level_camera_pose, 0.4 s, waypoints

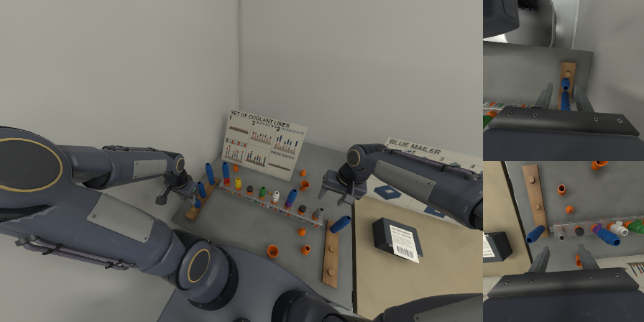R 319 525 278, -1 100 0, -92 -1 40, 56. L -216 591 313, 0 100 0, -92 0 40, 42. Base. Camera 742, 0 75 66, 100 0 0
R580631319499600500408499540056 L446648328500600500408500540042 B500500500

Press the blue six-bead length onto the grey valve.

R600643309500600500408500540056
